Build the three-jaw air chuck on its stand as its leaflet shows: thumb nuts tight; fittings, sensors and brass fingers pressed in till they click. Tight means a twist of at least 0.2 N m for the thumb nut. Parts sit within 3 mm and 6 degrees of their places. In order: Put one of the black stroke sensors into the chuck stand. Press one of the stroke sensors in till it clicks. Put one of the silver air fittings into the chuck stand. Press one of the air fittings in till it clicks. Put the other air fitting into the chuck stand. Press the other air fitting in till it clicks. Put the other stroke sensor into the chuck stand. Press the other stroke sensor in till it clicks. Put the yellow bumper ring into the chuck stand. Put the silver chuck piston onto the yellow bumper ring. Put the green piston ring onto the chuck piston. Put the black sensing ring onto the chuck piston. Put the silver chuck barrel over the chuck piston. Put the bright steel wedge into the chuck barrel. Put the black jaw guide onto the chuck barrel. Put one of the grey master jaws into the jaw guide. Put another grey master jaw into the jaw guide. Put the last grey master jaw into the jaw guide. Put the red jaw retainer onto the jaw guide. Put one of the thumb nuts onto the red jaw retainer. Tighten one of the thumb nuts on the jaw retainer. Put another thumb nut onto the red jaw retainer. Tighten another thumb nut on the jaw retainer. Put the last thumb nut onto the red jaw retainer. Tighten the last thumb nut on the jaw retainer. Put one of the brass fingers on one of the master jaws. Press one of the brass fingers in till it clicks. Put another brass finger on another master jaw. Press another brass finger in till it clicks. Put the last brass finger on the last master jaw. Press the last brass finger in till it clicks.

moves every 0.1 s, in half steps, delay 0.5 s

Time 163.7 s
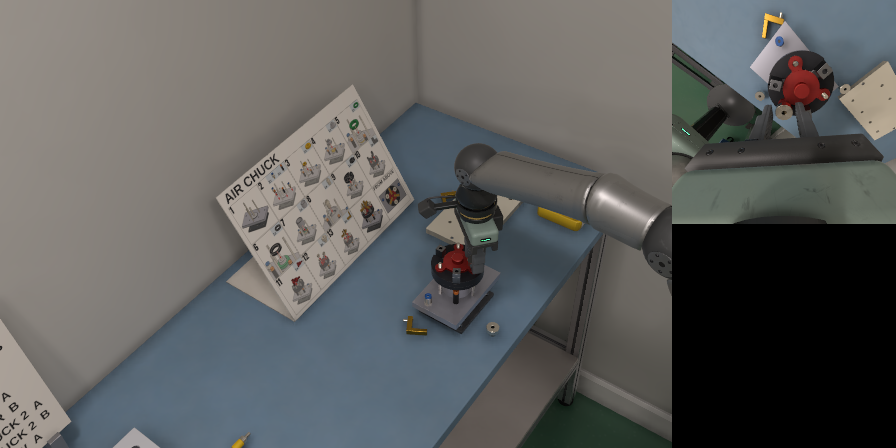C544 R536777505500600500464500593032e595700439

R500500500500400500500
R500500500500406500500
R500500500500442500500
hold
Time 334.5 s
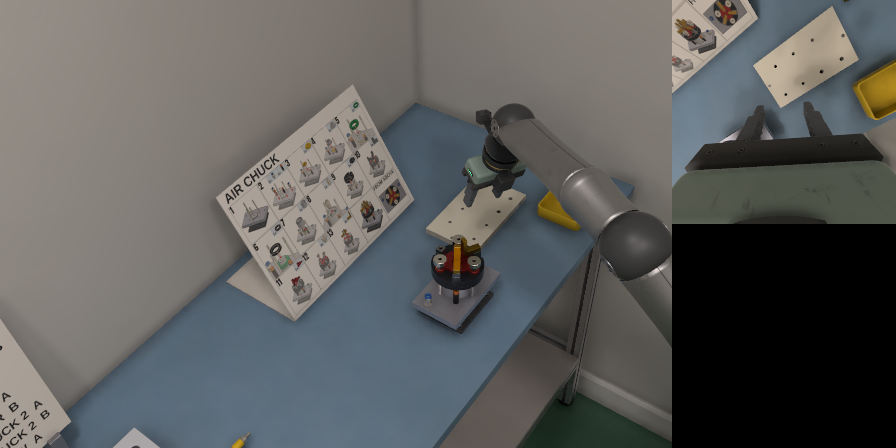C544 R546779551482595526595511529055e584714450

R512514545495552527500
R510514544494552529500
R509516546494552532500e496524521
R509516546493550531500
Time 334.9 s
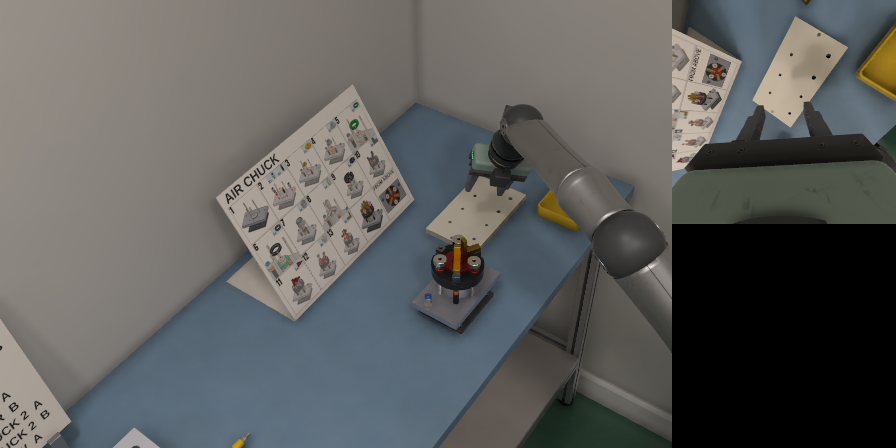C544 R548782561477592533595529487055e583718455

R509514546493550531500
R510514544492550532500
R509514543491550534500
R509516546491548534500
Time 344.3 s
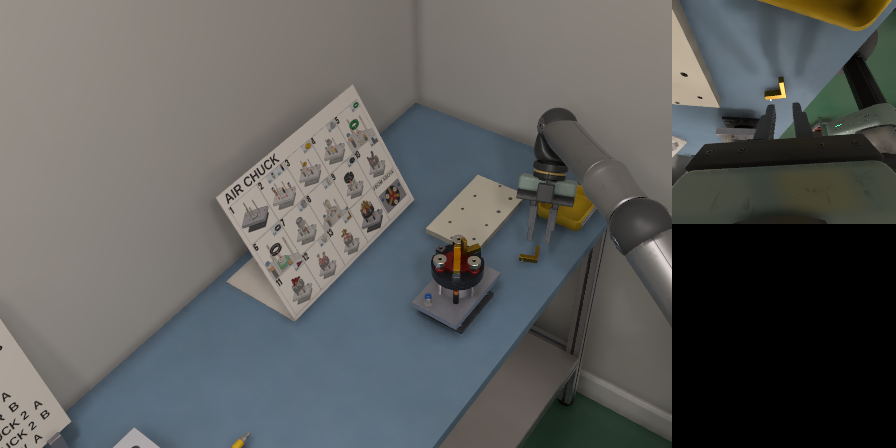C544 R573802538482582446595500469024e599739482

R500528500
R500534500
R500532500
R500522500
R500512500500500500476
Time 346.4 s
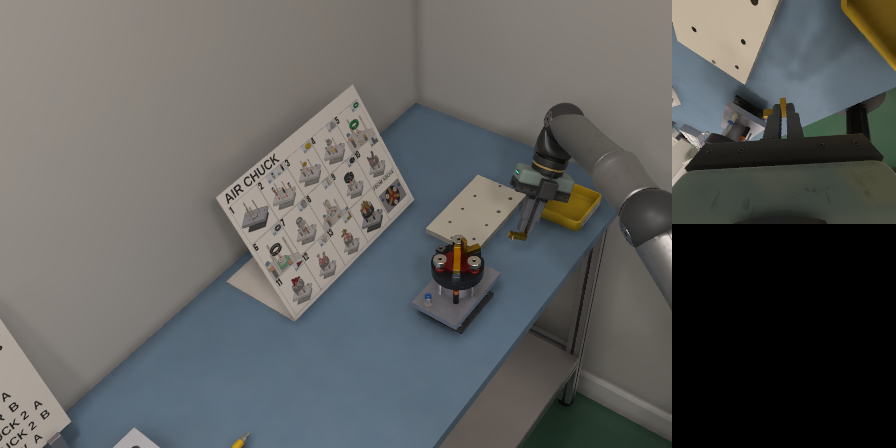C544 R565796544463587468591541505007e601726475

R471502520553470524500
R471502520555472522500e516480489
R470502519556472520500
R471502520558474517500
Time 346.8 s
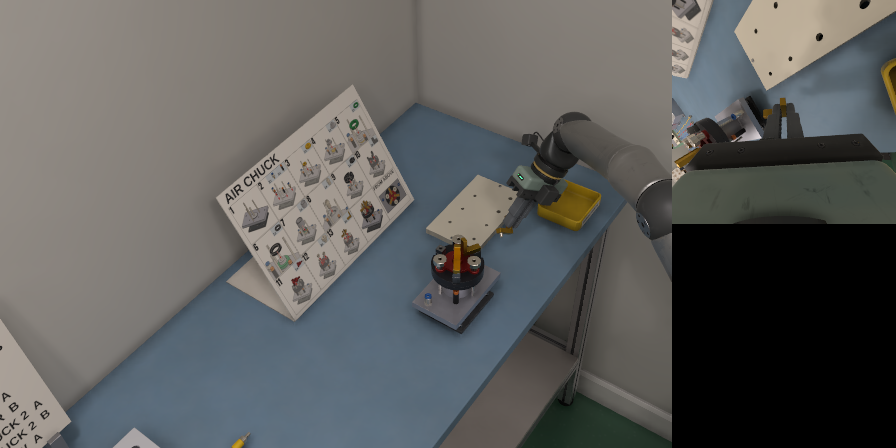C544 R558797548447584489573552545007e605718470

R473502521560476516500
R472504518559478515500
R480512513543484510500
R489518507527490505500
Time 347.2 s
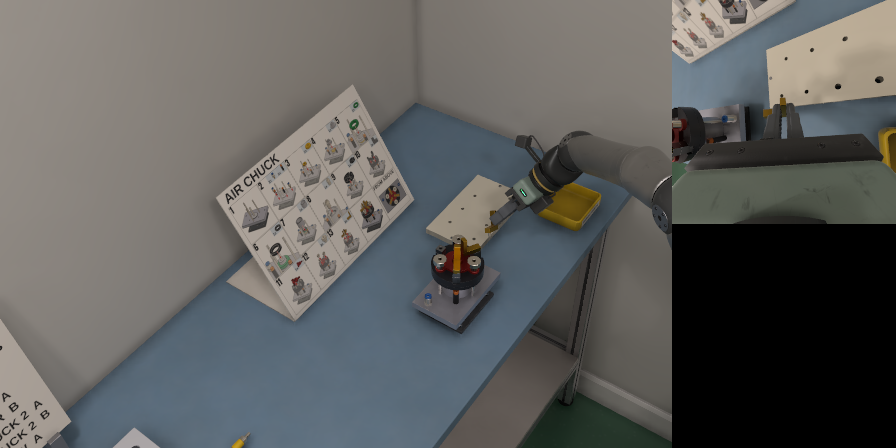C544 R551797553433574509551536578007e610714469

R495512504
hold
hold
hold
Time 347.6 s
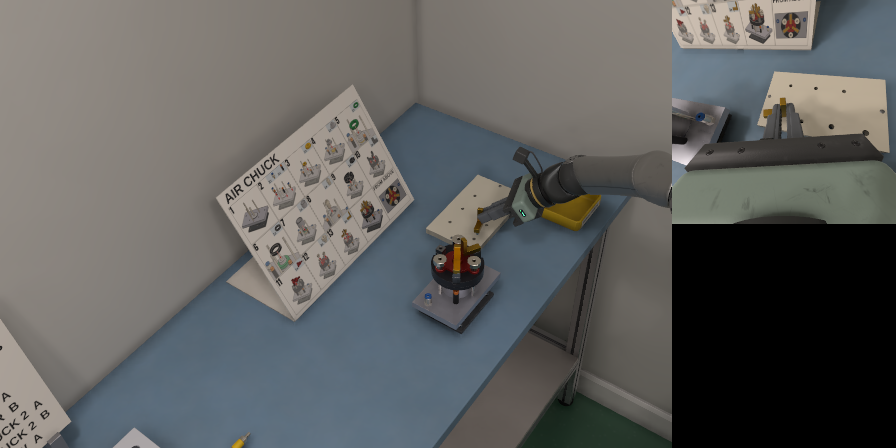C544 R546799557424560525535505594007e616714471

R498506499502498501500
R498510499
R501514498
R499512497
R500510500
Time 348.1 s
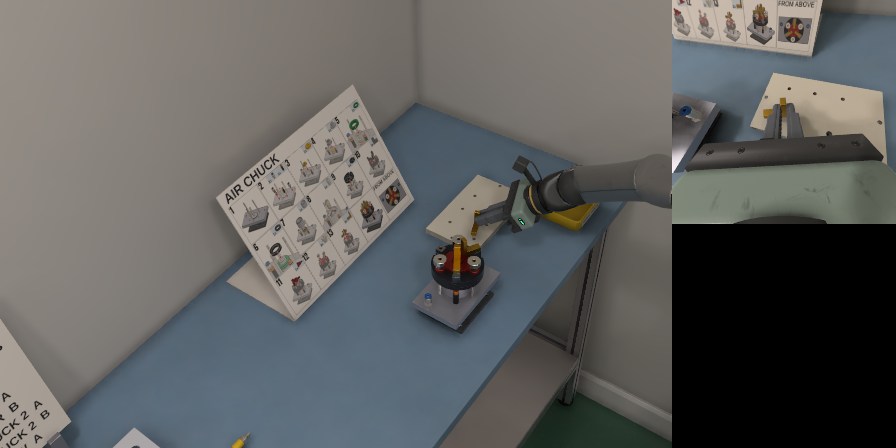C544 R545800557423558527533500594007e617715472

R500508500
R500504500
hold
hold
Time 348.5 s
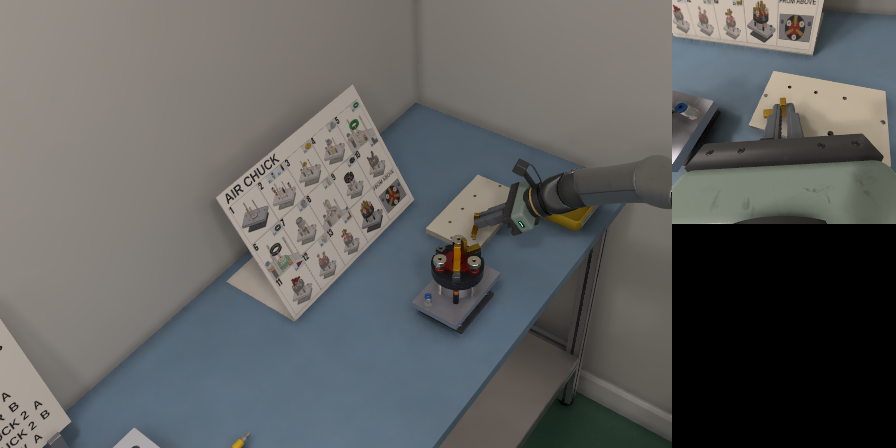C544 R545803557422557527532500595007e617716473

R500500500500500500510
R500500500500500500507
hold
hold
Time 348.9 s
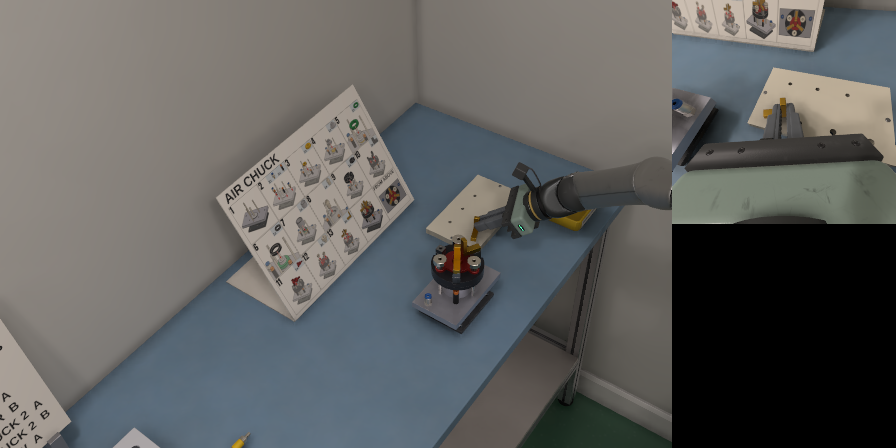C544 R545804557422557527532500595007e617717474

R500488500
R500468500
R500444500502498497500
R498422499506492490500
R498426496513484480500
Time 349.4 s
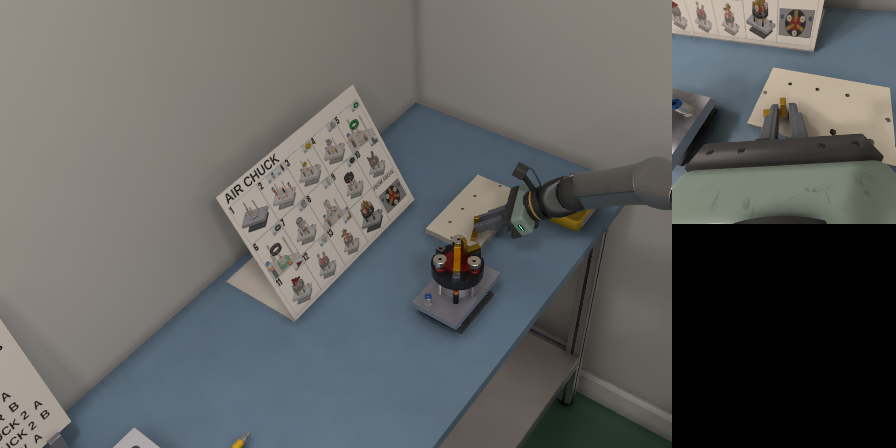C544 R545804557422557527532500595014e617717474

R497452493521474466500
R494478494525466459514
R494492494525462459500e456502484
R497500493524460458500e455508489
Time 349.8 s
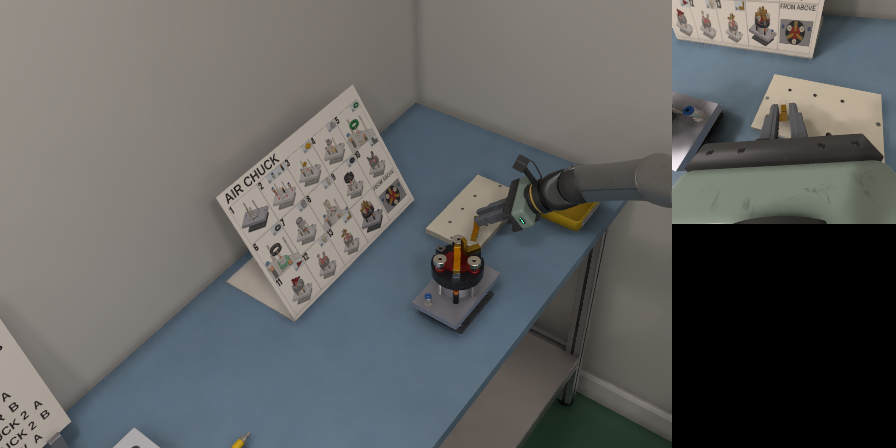C544 R545795557423558526531498595014e616711469

R495504492521458459500
R497508493516456458500
R497510493514454459500
R497510493512454462500
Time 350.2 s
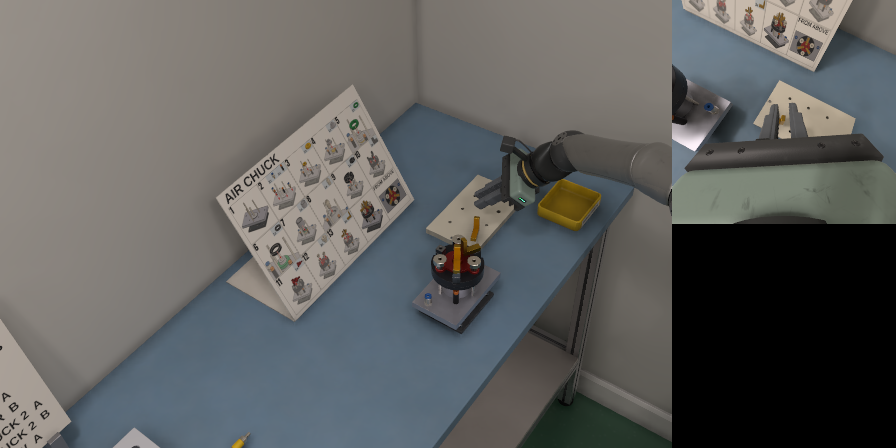C544 R544785556435573522506477597014e609709463

R498510492509452463500
R498510492506450464500
R497508493503448464500
R497510493500448467500
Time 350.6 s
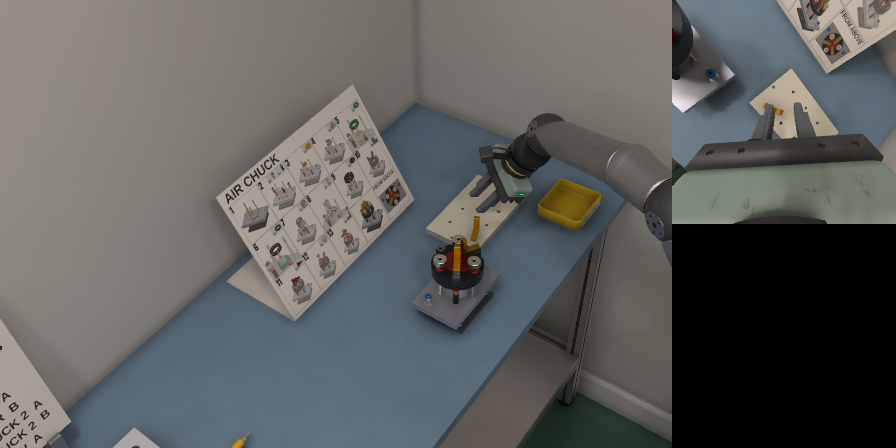C544 R543786554455588515465468588028e601713464

R496512491497448467500
R500514493495458474500
R498520496496474483500
R499518497497488493500
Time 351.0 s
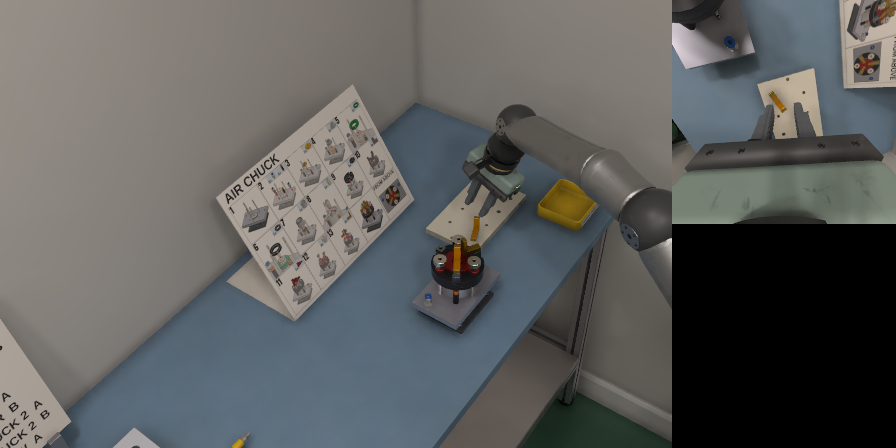C544 R543788552477597507427478565028e594722467

hold
R502500501500500500500
hold
hold
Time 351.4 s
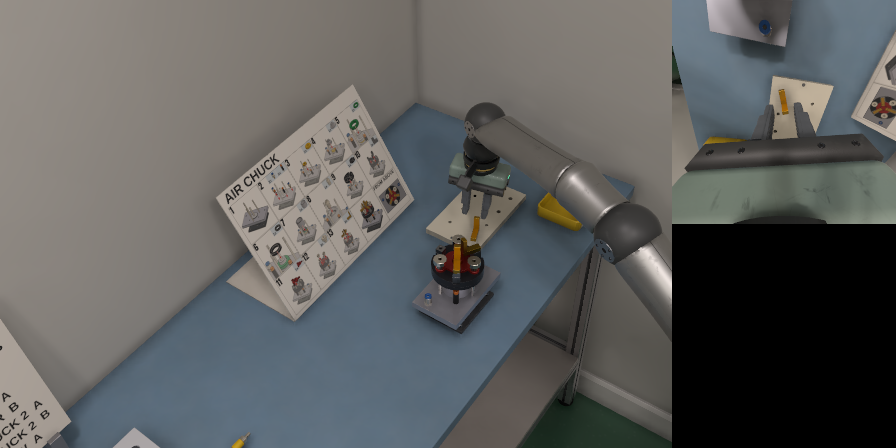C544 R542791551498600501407498536028e588732472

R500510500
R498522499
R498526499
R500526500
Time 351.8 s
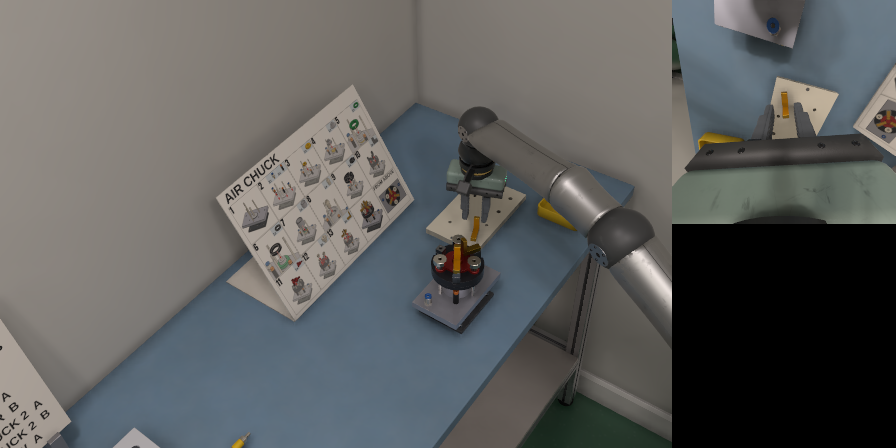C544 R542793551500600500405500533028e588733472

R500526500
R500526500
R500526500
R500526500
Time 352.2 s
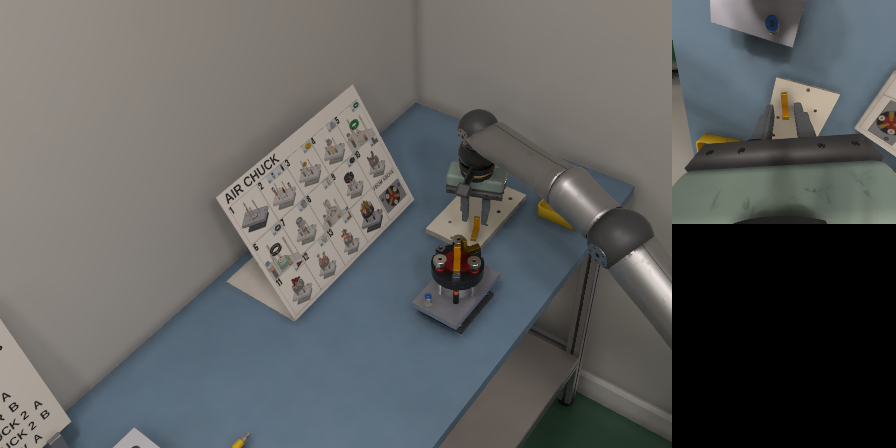C544 R542796550500600500406500533028e587734472

R500526500
R500524500
R500518500
R497512501503500499472
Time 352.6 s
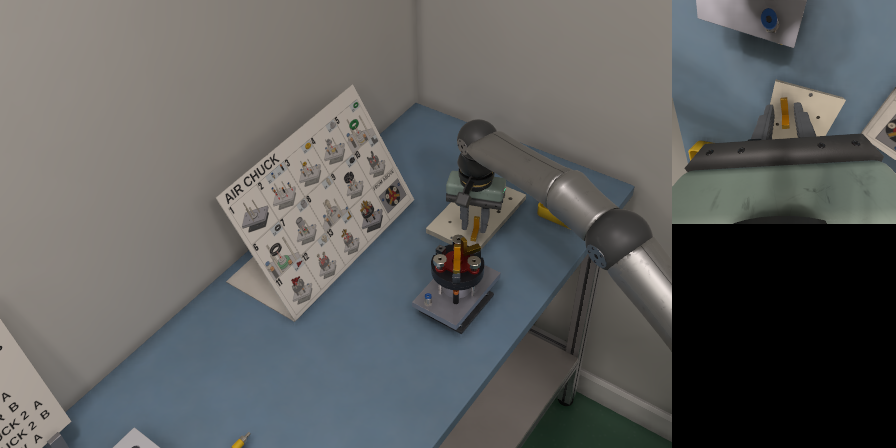C544 R542802551500600500406500533028e587734472

R500506500
R500500500500500500500
hold
R500496500
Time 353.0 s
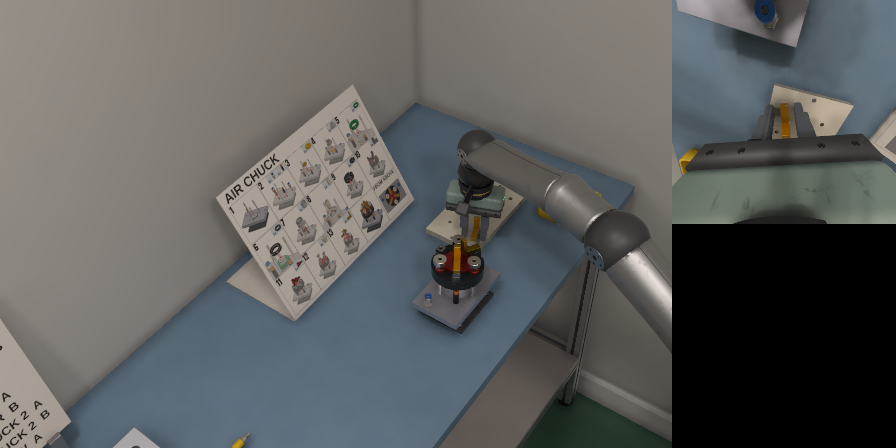C544 R542807550500600500406500533028e587735473

R500480500
R500458500500502500500
R497430493500508500500e497484489
R493412489500518500500
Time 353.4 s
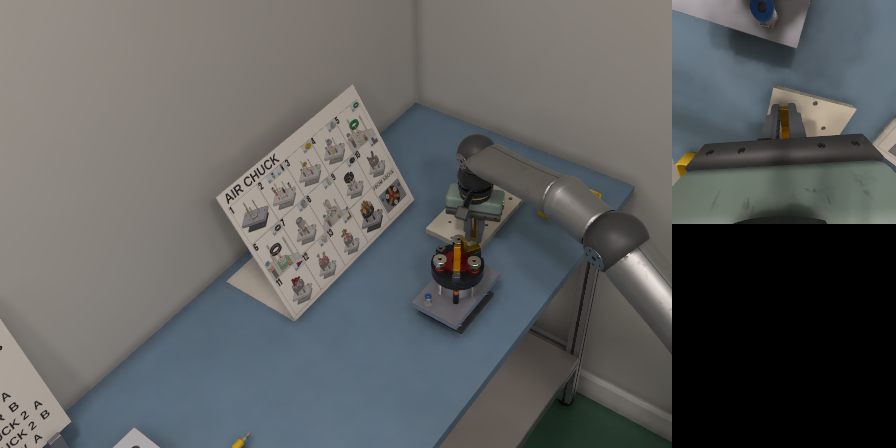C544 R542809551500600500406500533011e586735473

R486416477500536500500
R481432467500552500500
R477446462500558500500
R478454463498560499500
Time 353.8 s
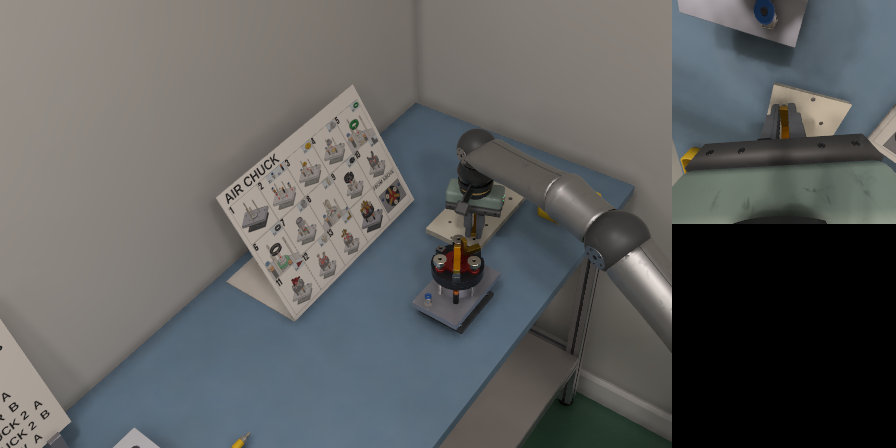C544 R542802550500600500406500534011e587733471

R478460463498560499500
R477460462500560500500
R477458462500560500500
R478458463500560500500
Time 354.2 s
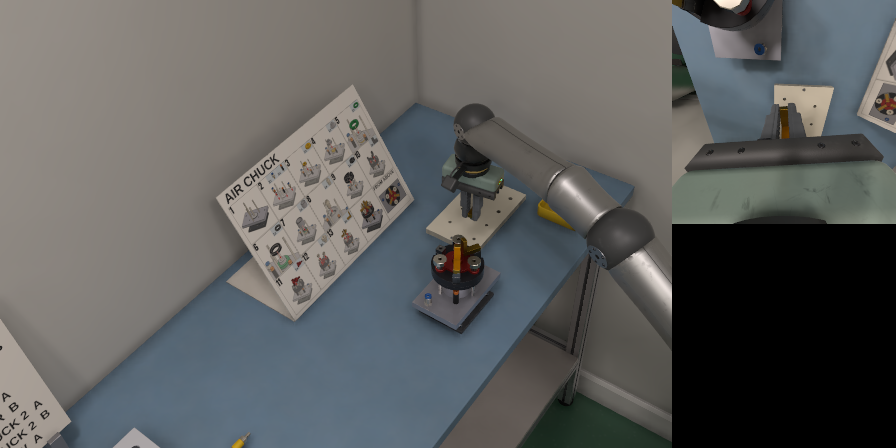C544 R538785545500600501421499562011e585727466

R477460465500560500500
R478458463500560500500
R478458463499560502500
R477460462497560501500
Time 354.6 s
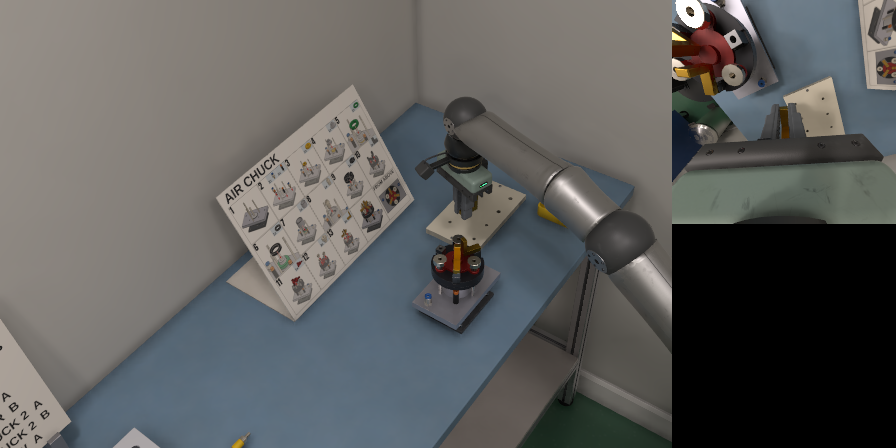C544 R533775536500600501458499591011e583723460

R477462465498560499500
R477470465500558500500
R479490466500554500500e484492469
R482516472500544500500
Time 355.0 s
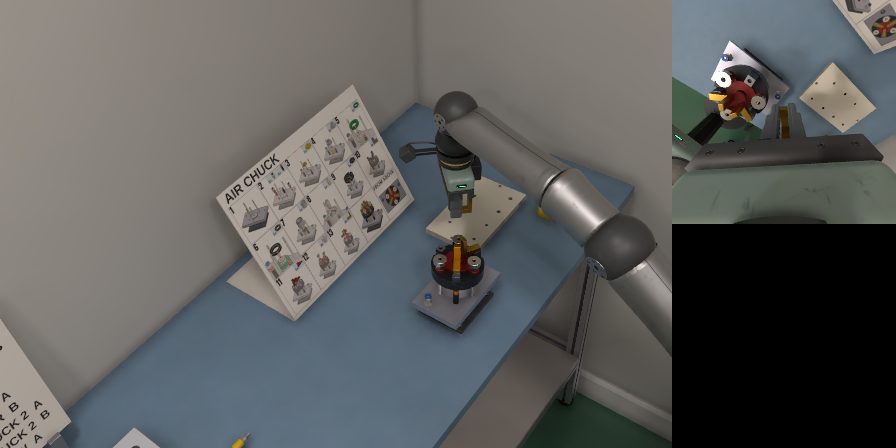C544 R528766528500600501503499600011e581719454

R489548484498528499500
R497566493500512500500
R498560499
R501538498
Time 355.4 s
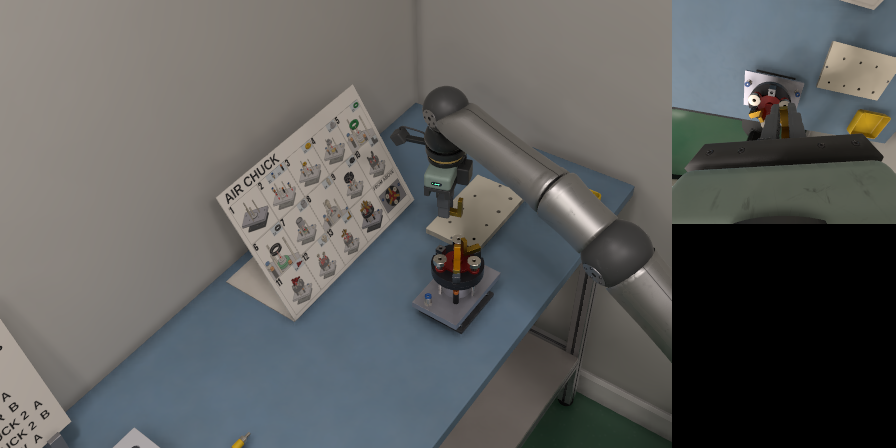C544 R523759520500600500547500588011e578718449

R501518498
hold
hold
hold
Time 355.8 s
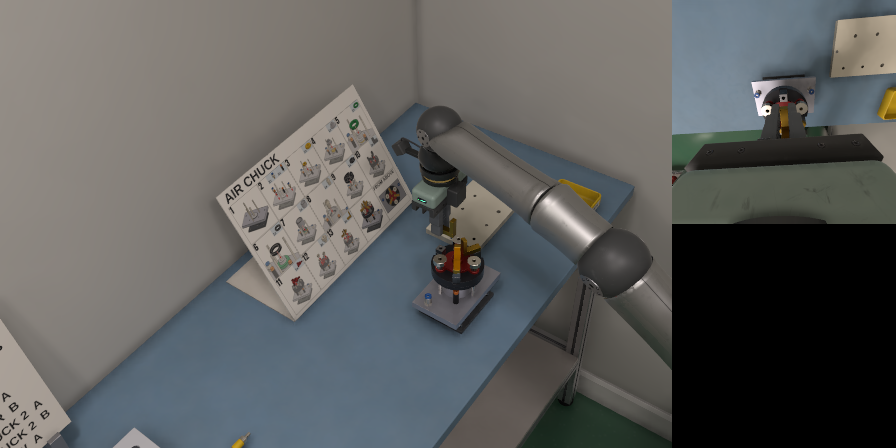C544 R521770517500600500562500578011e576717445

R501502503
R502504501497502501500
R500508500
R500508500
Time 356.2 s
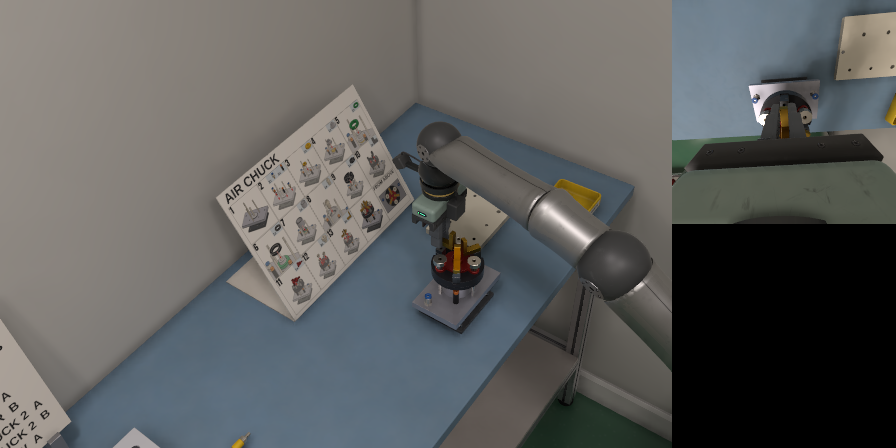C544 R521774516500600500562500579011e576716444

R500508500
R500508500
R500508500
R500508500
R500506500
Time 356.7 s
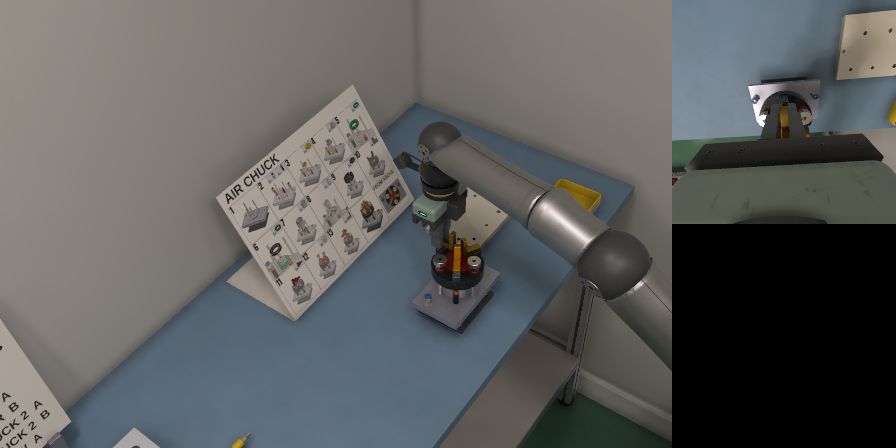C544 R521775517500600499563501578011e576717445

hold
hold
hold
R500500500500500500510
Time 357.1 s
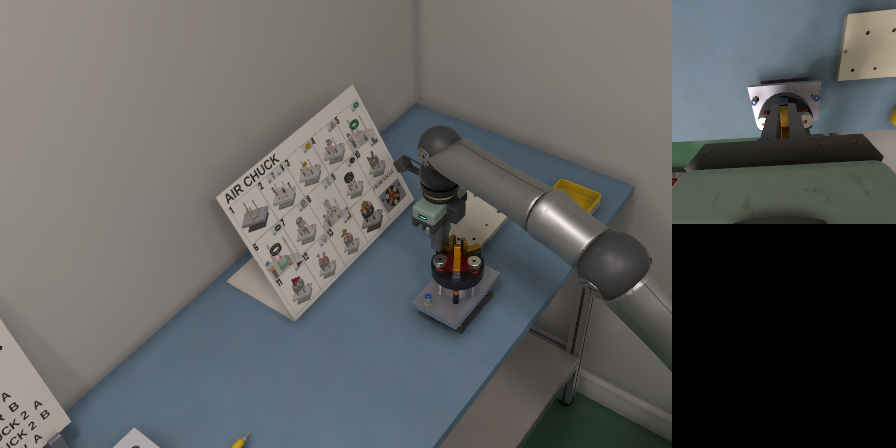C544 R521777517499600499563501578011e575717445

R500500500500500500507
hold
hold
R500498500
R500490500
